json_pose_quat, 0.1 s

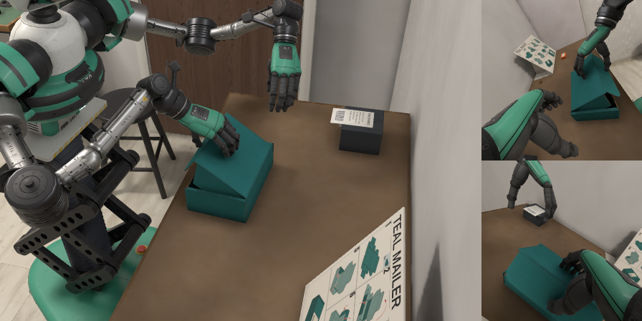R 473 -9 131, 3 21 -98, 98 17 7, 68, tips 15 5 125, 21 86 125, 4 89 125, -13 86 121, -28 84 109. L 562 168 177, -15 -11 -98, -40 92 -4, 85, tips 15 3 124, 21 -96 126, 4 -97 125, -13 -97 122, -27 -94 107. Base. Camera 870 -901 861, -27 73 -63, 94 33 -2
{"right": {"position": [0.473, -0.009, 0.131], "rotation": [0.057, -0.639, -0.761, -0.092], "gripper": 0.068, "thumb": [0.015, 0.005, 0.125], "index": [0.021, 0.086, 0.125], "middle": [0.004, 0.089, 0.125], "ring": [-0.013, 0.086, 0.121], "little": [-0.028, 0.084, 0.109]}, "left": {"position": [0.562, 0.168, 0.177], "rotation": [0.085, 0.201, -0.975, 0.038], "gripper": 0.085, "thumb": [0.015, 0.003, 0.124], "index": [0.021, -0.096, 0.126], "middle": [0.004, -0.097, 0.125], "ring": [-0.013, -0.097, 0.122], "little": [-0.027, -0.094, 0.107]}, "base": [0.000, 0.000, 0.000]}

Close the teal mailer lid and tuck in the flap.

{"right": {"position": [0.473, -0.008, 0.131], "rotation": [0.058, -0.639, -0.761, -0.091], "gripper": 0.067, "thumb": [0.014, 0.005, 0.125], "index": [0.021, 0.087, 0.125], "middle": [0.004, 0.088, 0.125], "ring": [-0.013, 0.084, 0.121], "little": [-0.028, 0.085, 0.109]}, "left": {"position": [0.575, 0.157, 0.177], "rotation": [0.031, 0.141, -0.989, 0.025], "index": [0.021, -0.097, 0.126], "ring": [-0.013, -0.098, 0.122], "little": [-0.027, -0.097, 0.105]}}
